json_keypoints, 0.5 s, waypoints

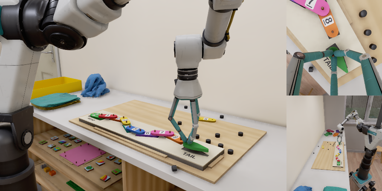R 191 -506 60, 5 -4 -100, -10 -99 3, 1, tips 0 -9 199, 4 2 199, -7 3 199. Base. Camera -555 -499 409, 95 18 -26, 17 -98 -2
{"arm": {"points": [185.4, -502.0, 179.5, 192.4, -495.8, 59.4, 190.2, -516.9, 60.0], "thumb": [0.0, -8.8, 199.4], "index": [4.1, 2.4, 199.4], "middle": [-6.7, 3.3, 199.5]}, "base": [0.0, 0.0, 0.000]}

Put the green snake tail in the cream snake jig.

{"arm": {"points": [184.3, -501.2, 163.9, 192.9, -496.8, 43.8, 190.6, -516.6, 44.6], "thumb": [0.0, -1.9, 197.3], "index": [-3.5, -2.5, 196.3], "middle": [1.3, -2.6, 196.2]}, "base": [-0.2, 0.0, 0.000]}
